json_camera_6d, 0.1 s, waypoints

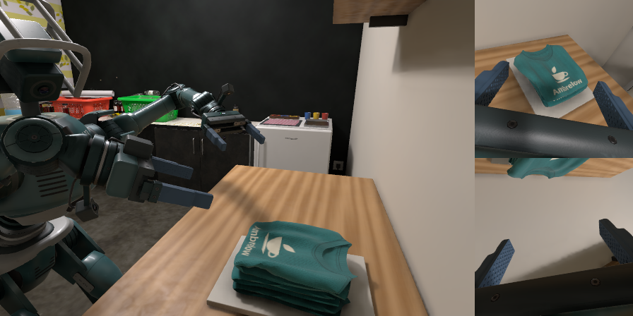R -69 41 439, 86 27 44, -37 -28 89, 110. L 12 -41 709, 53 57 -63, -82 16 -55, 109. Base. Camera 1223, 0 -96 -29
{"right": {"position": [-0.069, 0.041, 0.439], "rotation": [-0.357, 0.924, 0.138, -0.369, -0.275, 0.888], "gripper": 0.110}, "left": {"position": [0.012, -0.041, 0.709], "rotation": [0.212, -0.806, -0.553, -0.820, 0.161, -0.549], "gripper": 0.109}, "base": [0.000, 0.000, 0.000]}

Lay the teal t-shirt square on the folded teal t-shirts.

{"done": true}
